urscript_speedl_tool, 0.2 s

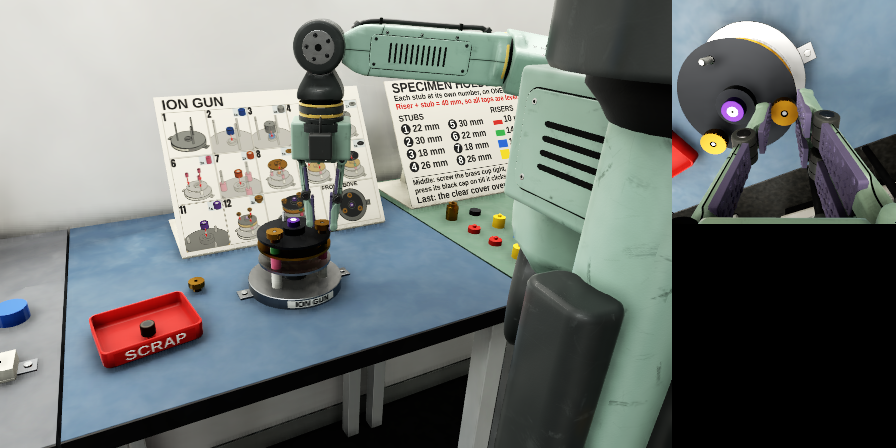R -19 291 698, 0 100 0, 100 0 -1, 22. Base. Camera 418, 0 40 92, 100 -1 0

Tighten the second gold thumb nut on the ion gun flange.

speedl(in_tool([0.000, 0.000, 0.000, -0.01, -0.03, 1.94]), a=5)
rq_move(229)
set_base([0.000, 0.000, 0.00])
